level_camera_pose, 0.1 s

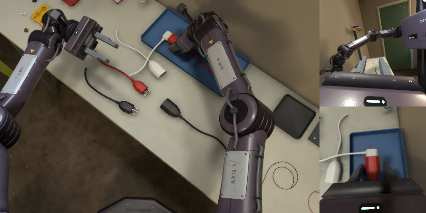R 65 953 578, -40 87 28, 61 2 79, 60. L -136 754 425, 81 -19 -56, -51 26 -82, 36. Camera 977, 0 94 33, 100 0 0
R516738394460587528561502579060 L466688356581481444449526418036

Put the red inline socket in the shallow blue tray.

R516734394460587528561502579090
